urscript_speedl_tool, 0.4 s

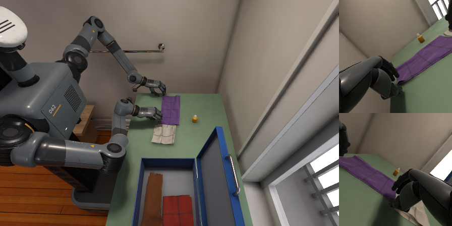R -96 784 636, 38 92 8, 92 -38 -2, 22, tips 17 28 124, 25 66 125, 6 67 125, -14 66 121. L -78 792 857, 40 92 -1, -92 40 3, 22, tips 17 -27 123, 25 -66 125, 6 -66 125, -14 -66 121. Base. Camera 825, -2 76 65, 100 2 0

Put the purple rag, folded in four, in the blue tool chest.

speedl(in_tool([0.008, 0.010, -0.076, 0.14, 0.04, -0.17]), a=5) # right
rq_move(196) # right
set_thumb([0.000, 0.000, 0.000]) # right
set_index([0.000, 0.000, 0.000]) # right
set_middle([0.000, 0.000, 0.000]) # right
set_ring([0.000, 0.000, 0.000]) # right
speedl(in_tool([-0.002, 0.020, -0.044, -0.07, -0.01, 0.06]), a=5) # left
rq_move(195) # left
set_thumb([0.000, 0.000, 0.000]) # left
set_index([0.000, 0.000, 0.000]) # left
set_middle([0.000, 0.000, 0.000]) # left
set_ring([0.000, 0.000, 0.000]) # left
set_base([0.000, 0.000, 0.000])
